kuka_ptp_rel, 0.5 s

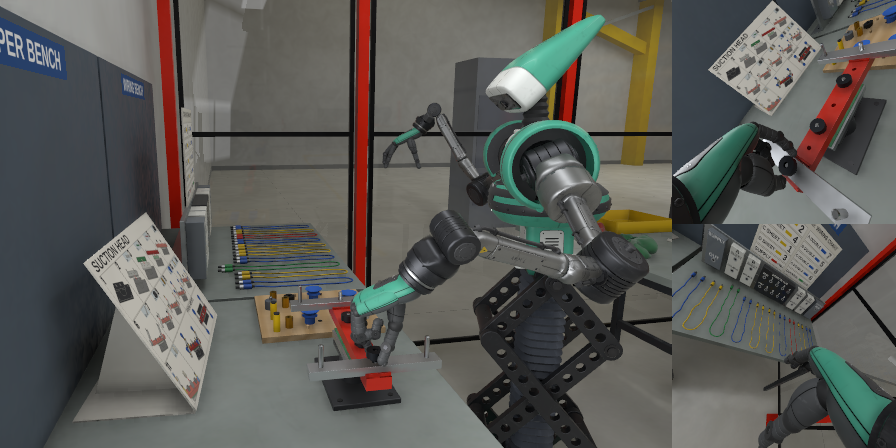R joints 18 55 38 114 63 -111 0, 377 -481 304, 0 0 -100, 100 0 0, 96, tips 15 -12 123, 21 106 124, 4 106 125, -13 107 122, -28 104 102. L joints -21 55 52 87 78 -77 -37, 348 630 114, 2 0 -100, -99 12 -2, 5, tips -2 -33 124, 32 -62 126, 7 -44 70, -10 -42 61, -22 -40 56. Torso joints 311. Base. Camera 279 1348 463, 18 -96 -20, -98 -18 1

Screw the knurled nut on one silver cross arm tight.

L: GRIP(14.1)
L: SET_thumb({thumb_x 17.4, thumb_y 3.4, thumb_z -0.3})
L: SET_index({index_x -17.0, index_y -3.1, index_z -0.6})
